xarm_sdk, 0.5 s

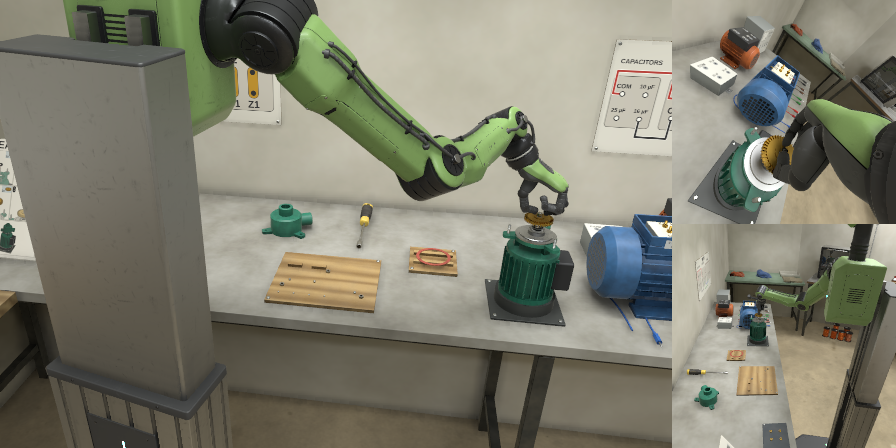R 521 -564 213, -1 0 -100, 20 -98 0, 4, tips 17 33 106, 19 59 109, 7 45 74, -10 41 66. Base. Camera -686 -542 767, 83 31 -46, 35 -94 2
arm.set_servo_cartesian([520.7, -563.5, 213.2, -179.9, 0.3, 11.6])
arm.set_gripper_position(35)
arm.move_thumb(17.3, 32.8, 106.0)
arm.move_index(18.7, 58.8, 108.7)
arm.move_middle(6.9, 44.8, 74.0)
arm.move_ring(-10.0, 41.5, 65.9)
base.move(0.0, 0.0, 0.0)

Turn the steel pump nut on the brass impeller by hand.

arm.set_servo_cartesian([518.6, -564.4, 214.0, -180.0, 0.3, 11.6])
arm.set_gripper_position(0)
arm.move_thumb(10.7, 39.7, 105.0)
arm.move_index(23.8, 50.3, 106.8)
arm.move_ring(-10.0, 41.5, 65.1)
base.move(-0.1, 0.0, 0.0)
